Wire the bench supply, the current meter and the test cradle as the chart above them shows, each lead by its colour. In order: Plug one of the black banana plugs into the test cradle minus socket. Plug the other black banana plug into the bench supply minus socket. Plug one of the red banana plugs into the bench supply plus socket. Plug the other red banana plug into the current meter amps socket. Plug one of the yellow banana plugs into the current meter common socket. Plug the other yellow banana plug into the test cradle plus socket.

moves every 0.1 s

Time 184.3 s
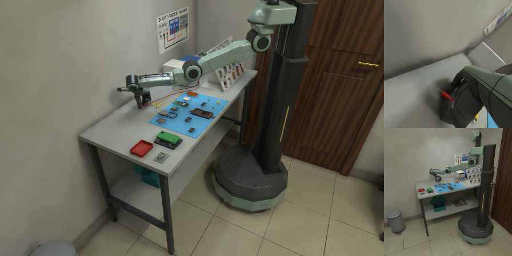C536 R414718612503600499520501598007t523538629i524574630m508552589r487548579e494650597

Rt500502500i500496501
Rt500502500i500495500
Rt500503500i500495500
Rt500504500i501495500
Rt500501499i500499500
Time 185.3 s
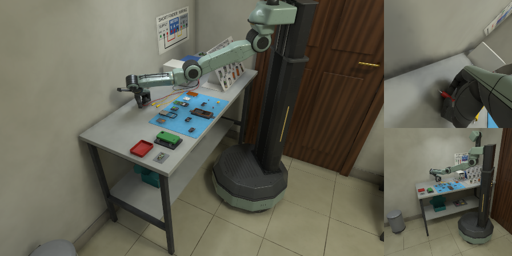C536 R414718612503600499520501598000t522542628i525567629m508552585r487548576e494650597

R500499500m500500496r500500497
R500497500m500500496r500501497
R500493500501499500500
R501489502501499501500t502510496m500500496r500501497
R504488505501498502500
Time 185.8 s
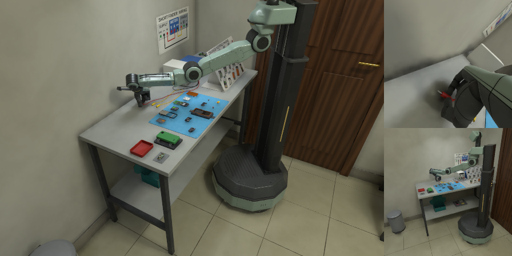C536 R414715612503600499519500598000t522542628i525567630m508552579r487549570e496653597

R505487509502497503500m500501497r500501498
R507487510502497503500
R508486512503496504500m500501499r500502499
R510486514503495505500
R511486515503495505500
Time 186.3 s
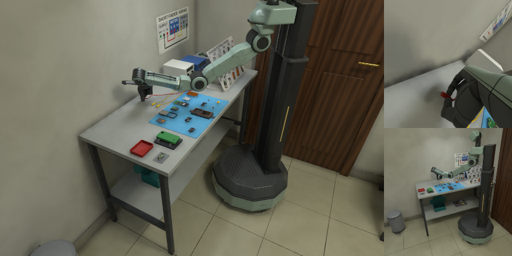C536 R417708618496600503512497599000t522542628i525567630m508554576r487551568e504670600

R511485516504495505500
R512484518504493507500
R514482520504492508500
R515481522504493508500
R515481523504492508500
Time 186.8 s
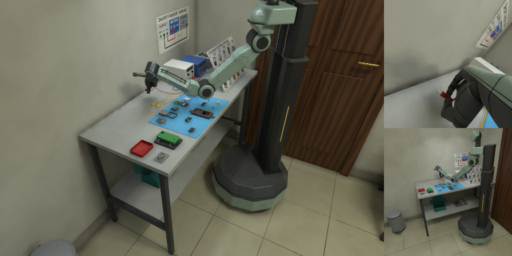C536 R425697629481598508499491600000t522542628i525567630m508554576r487552568e516684604

R514483521504492507500
R510488515503495505500
R505493508502497503500
R502497503
hold
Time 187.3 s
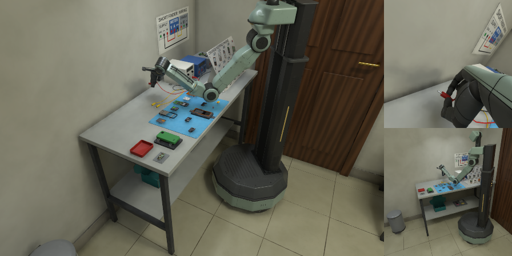C536 R429691636472595510491487599000t522542628i525567630m508554576r487552568e523691608

hold
hold
R499501500
hold
hold
Re503497500
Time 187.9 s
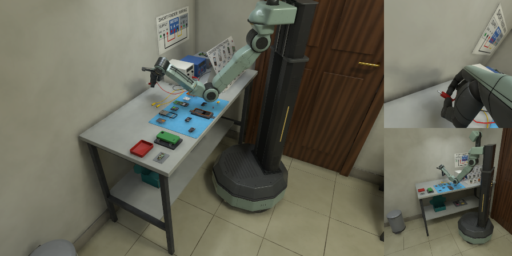C536 R429691636472595511491486599000t522542628i525567630m508554576r487552568e522691608

hold
Re505495500
Re505495501
Re505494501
R501501500t503510496i501490494r500500499e506493501
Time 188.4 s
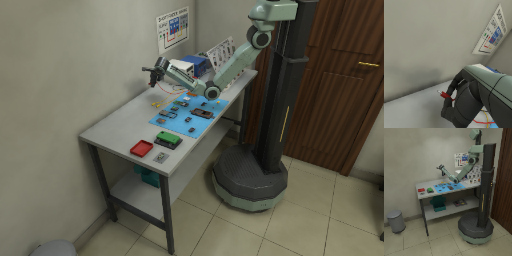C536 R429691636472595511491486599000t522542628i525567630m508554576r487552568e524688608

Re506492501
Re506491501
R500501500e507490501
Re507489501
Re507489501
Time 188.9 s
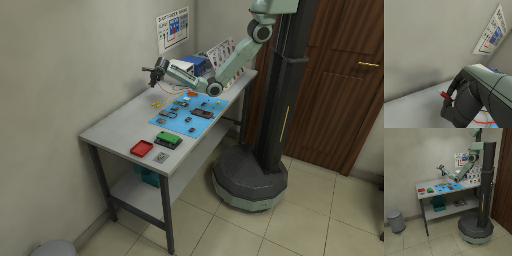C536 R429692636472595511491486599000t523542628i525567630m508554576r487552567e528682608

Re507488501
Re507487501
Re507486501
Re507485501
R500500500500500501500e507485501
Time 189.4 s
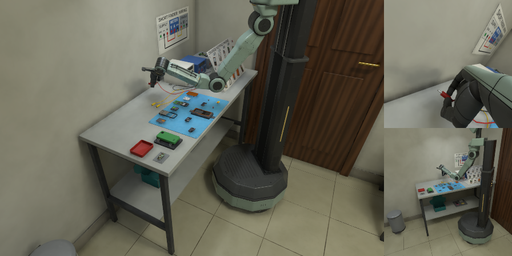C536 R429691636472595511491486599000t523542628i525567630m508554576r487552567e531674608

Re507485501
Re506484501
Re505483501
Re505483501
Re505483500
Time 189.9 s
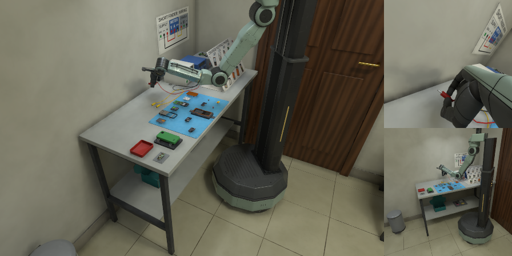C536 R429692636471595511491486599000t523542628i525567630m508554576r487552567e535665609

Re504483500
Re504483500
Re503482500
Re503481500
Re503481500
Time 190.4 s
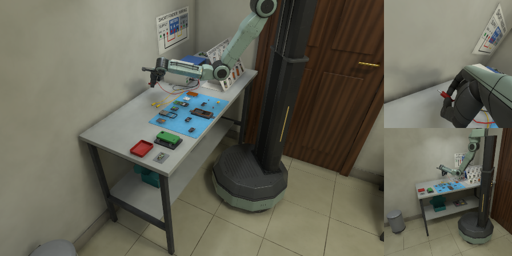C536 R429692636471595511491486599000t523542628i525567630m508554576r487552567e537655609

Re502481500
Re502481500
Re501481500
Re501481500
Re500480500
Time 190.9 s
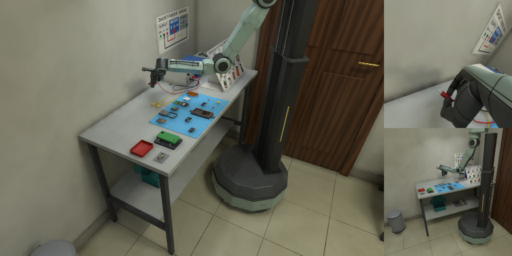C536 R429692636471595511491486599000t523542628i525567630m508554576r487552567e538645609

Re500479500
Re499479500
Re499479500
Re498479500
Re497479500
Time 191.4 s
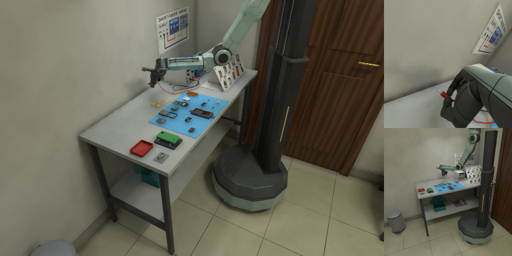C536 R429692636471595511491486599000t523542629i525567630m508554576r487552567e537633609

Re497478500
Re497481500
Re497484500
Re497486500
R500498500e497486500
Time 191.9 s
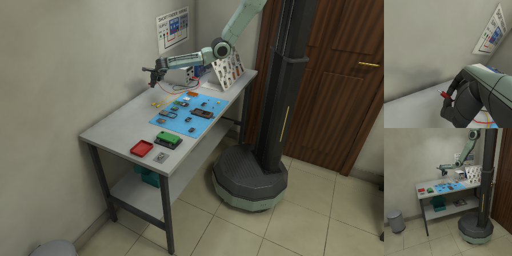C536 R429692636471595511491486599000t523542629i525567630m508554576r487552567e535622609

Re497487500
Re497489500
hold
Re498492500
hold
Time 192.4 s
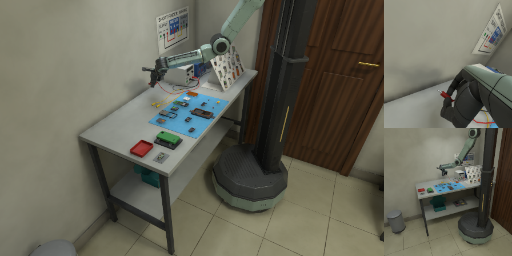C536 R429691636471595511491486599000t523542629i525567630m508554576r487552567e534617609

hold
Re499496500
hold
hold
hold
hold
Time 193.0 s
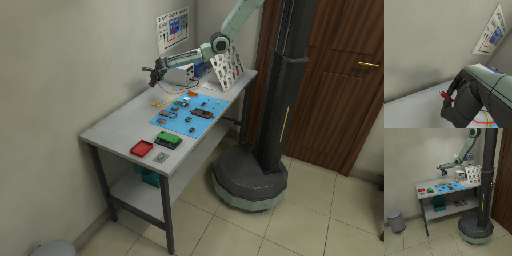C536 R429691636471595511491486599000t523542629i525567630m508554576r487552567e533615609

hold
hold
R504497503499501500500t502512495i503488493
R508494506499502500500t502517492i503484490
R515491512499503500500t502517491i503483489
R521487518499505500500t503518491i501482488
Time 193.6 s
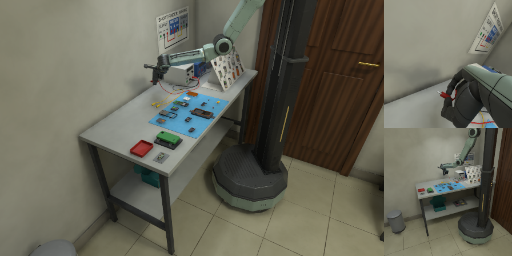C536 R432689639471595510494488599000t522543628i527566630m508554576r487552567e538618610

R528483524498507501500
R533479528497508501500
R536478530497508501500
R537478532497509500500
R538479533497509500500
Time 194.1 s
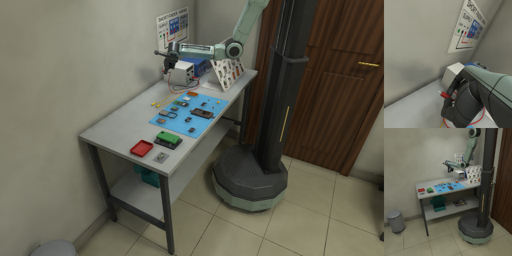C536 R451678655471595509509493599000t522543628i525567631m508554576r487552567e555625615

R538481534497509499500
R538483534496509498500
R539484534494510498500
R539486535494510498500
R539488536493509497500
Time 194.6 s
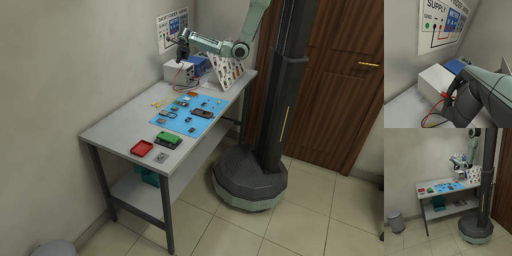C536 R475668675474597503527504596000t522543628i525567631m508554576r487552567e566628620

R538491536490508498500
R538496536487508498500
R537501535485507498500
R535506535482506499500
R533510534481505500500
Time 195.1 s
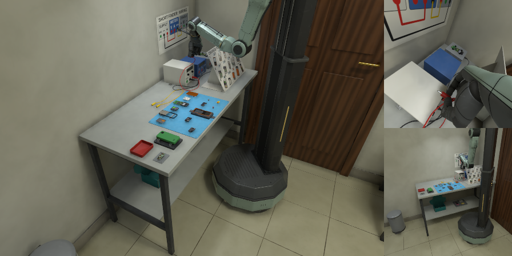C536 R495668694475594477540531586000t522543628i525567631m508554576r487552567e568628628

R531512532481504501500
R531515533481503502500
R532517535483503502500
R533521536486503501500
R532525535489502500500
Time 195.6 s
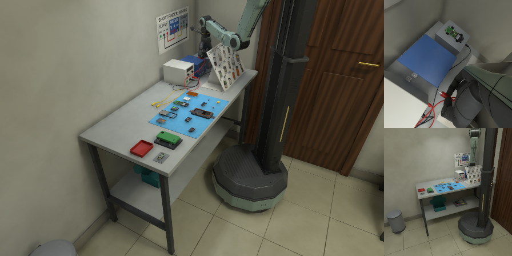C536 R513678712470581449542559569000t522543628i525567631m508554576r487552567e568624644

R530528530492502500500
R527530525495502500500
R522530518498501499500
R516530512500500499500
R509526506
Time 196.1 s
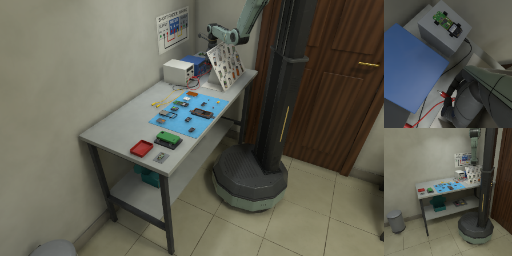C536 R525692722469576443543565562000t522543628i525567631m508554576r487552567e569620656

R504520503
R501515501
R499509500
R499504500
hold
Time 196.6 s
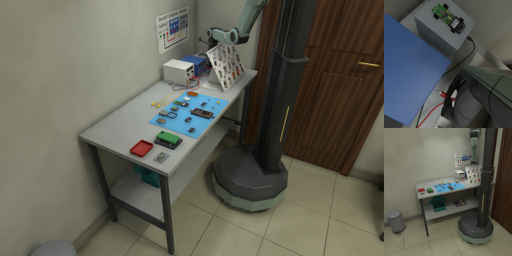C536 R526700723469577444543564563000t522543628i525567631m508554576r487552567e569620657

R500500500
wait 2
R499502500t504517492i504481487
R499505501
R498508502499501500500
R497512503
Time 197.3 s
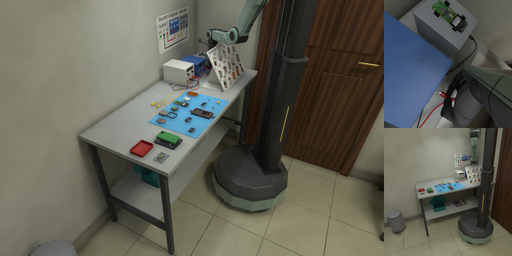C536 R525703724469576443544565562000t523543628i525566631m508554576r487552567e568619658

R496514503
R496513503501500500500
R496509503
R497505501
R497502501
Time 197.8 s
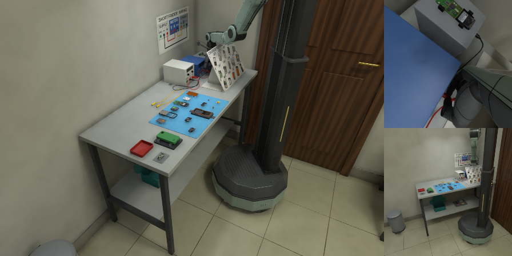C536 R523708725469576443544565562000t523543628i525566631m508554576r487552567e566616662

R497500502
R496499503
R496500503
R497500502
hold
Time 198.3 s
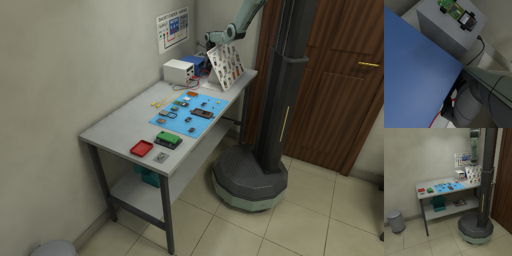C536 R522708726469576444544564563000t523543628i525566631m508554576r487552567e564615664

hold
hold
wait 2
R497499501t504521489i505478483
R495499502t504522489i505477482
R493499504
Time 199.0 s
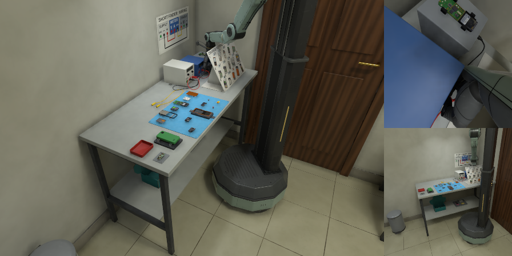C536 R521708726469576444544564562000t522543628i525566631m508554576r487552567e564615664

R493499504t505522489
R492499504
R491499505
R491498505
R490498505
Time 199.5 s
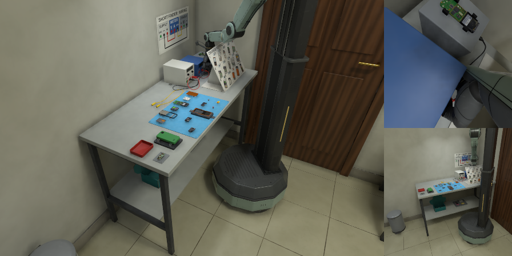C536 R520708727468576443544565562000t521544628i525567631m508554576r487552567e563613666

hold
Rt505523486i505477484
hold
hold
R496498501
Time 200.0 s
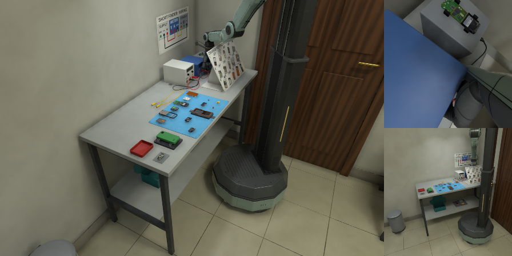C536 R519708727468576444544564562000t521544628i525567631m508554576r487552567e562612667

R498498500
R499498499
R500498499
R501498498
hold
